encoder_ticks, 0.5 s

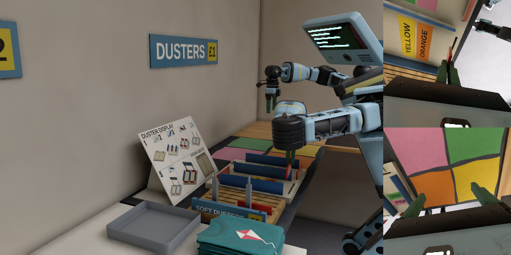R joints 135 47 -100 89 -76 94 -139, 545 -291 253, 0 1 -100, 0 -100 -1, 110. L joints 104 51 -82 139 85 -103 2, 331 215 128, -1 14 -99, -100 -8 0, 5. Torso joints 419. Base. Camera 79 1514 551, 46 -86 -21, -88 -47 -1
3584,2577,905,3057,1181,3119,472,110,3237,2626,1111,3631,3015,879,2076,5,419,0,0,2048

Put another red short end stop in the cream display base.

3583,2577,905,3058,1181,3119,472,110,3170,2602,1058,3646,2911,906,2063,0,419,0,0,2048
